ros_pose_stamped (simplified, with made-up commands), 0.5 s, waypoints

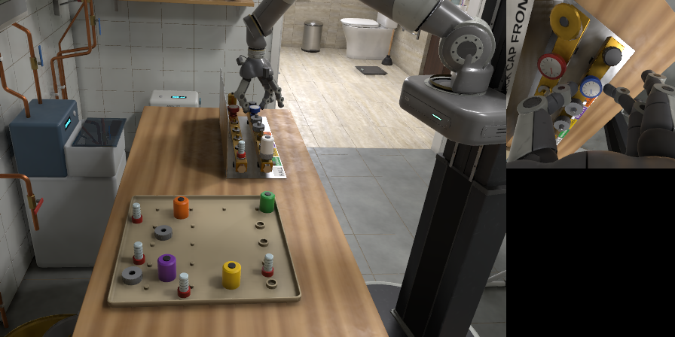R 408 -552 90, -3 -1 -100, -94 -33 3, 45, tips 0 -35 175, 30 96 176, 0 33 177, -30 96 175. Base. Camera 891 944 677, -28 -84 -47, -96 28 6
pose: {position: {x: 0.4076, y: -0.5525, z: 0.0898}, orientation: {x: 0.816, y: -0.578, z: -0.008, w: 0.013}}
gripper: {position: 0.0451}
thumb: {thumb_x: 0.0000, thumb_y: -0.0352, thumb_z: 0.1746}
index: {index_x: 0.0303, index_y: 0.0961, index_z: 0.1759}
middle: {middle_x: 0.0000, middle_y: 0.0332, middle_z: 0.1769}
ring: {ring_x: -0.0303, ring_y: 0.0961, ring_z: 0.1753}
base: {forward: 0.0000, left: 0.0000, turn_left: 0.000}

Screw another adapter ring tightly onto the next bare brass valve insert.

pose: {position: {x: 0.4077, y: -0.4967, z: 0.1245}, orientation: {x: 0.816, y: -0.578, z: -0.008, w: 0.014}}
gripper: {position: 0.0595}
thumb: {thumb_x: 0.0000, thumb_y: -0.0421, thumb_z: 0.1756}
index: {index_x: 0.0303, index_y: 0.1236, index_z: 0.1579}
middle: {middle_x: 0.0000, middle_y: 0.0402, middle_z: 0.1778}
ring: {ring_x: -0.0303, ring_y: 0.1228, ring_z: 0.1583}
base: {forward: -0.0001, left: 0.0000, turn_left: 0.000}
